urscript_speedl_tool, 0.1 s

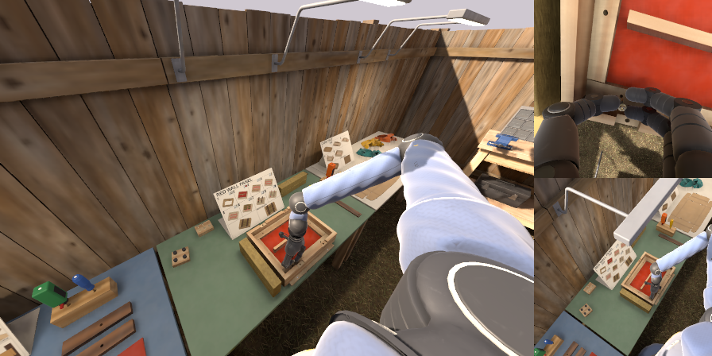R 123 857 458, -1 100 -5, 66 5 75, 7, tips 0 -16 158, 15 13 160, -15 13 160. Base. Camera 928, 0 60 80, 100 0 0

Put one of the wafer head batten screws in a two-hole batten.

speedl(in_tool([0.003, 0.000, 0.025, 0.03, -0.01, 0.02]), a=5)
rq_move(246)
set_thumb([0.000, 0.000, 0.000])
set_index([0.000, 0.000, 0.000])
set_middle([0.000, 0.000, 0.000])
set_base([0.000, 0.000, 0.00])
